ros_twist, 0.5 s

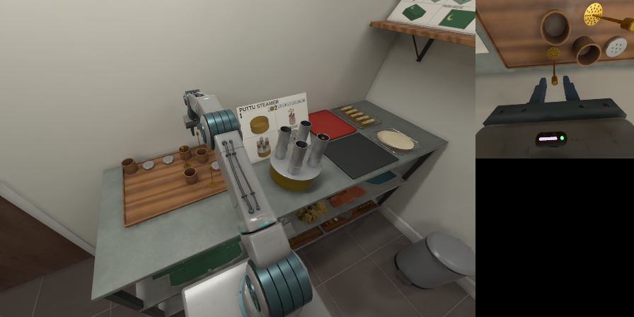R 813 2 960, 28 1 -96, -4 100 0, 33. Base. Head -23 44. Camera -1 118 1545, 66 -28 -70, -39 -92 0

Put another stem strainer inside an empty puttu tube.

twist: {linear: {x: 0.001, y: 0.000, z: 0.008}, angular: {x: 0.00, y: 0.00, z: 0.00}}
gripper: {position: 0.000}
cmd_vel: {linear: {x: 0.000, y: 0.000}, angular: {z: 0.000}}
head: {pan: 0.00, tilt: 0.00}
